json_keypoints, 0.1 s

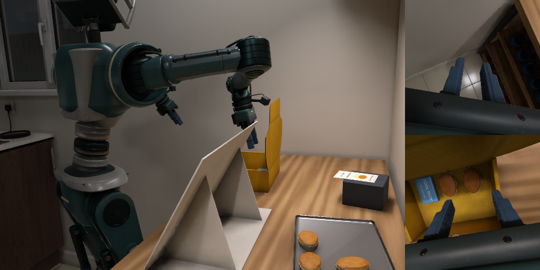R 426 -303 157, 12 -20 -97, -87 -48 -1, 58. L 510 221 170, 57 -9 -81, -16 -99 0, 26. Base. Camera -491 -1094 431, 64 74 -20, 75 -66 -4
{"right": {"points": [411.5, -279.0, 273.4, 460.5, -284.5, 157.3, 392.4, -322.2, 156.5]}, "left": {"points": [440.9, 232.4, 267.3, 506.0, 198.6, 169.6, 513.1, 243.6, 169.4]}, "base": [0.0, 0.0, 0.000]}

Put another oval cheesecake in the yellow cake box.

{"right": {"points": [380.2, -276.2, 310.4, 428.6, -282.1, 194.1, 360.5, -319.7, 193.7]}, "left": {"points": [440.8, 232.4, 267.1, 505.8, 198.7, 169.4, 512.9, 243.7, 169.2]}, "base": [0.1, 0.1, 0.000]}
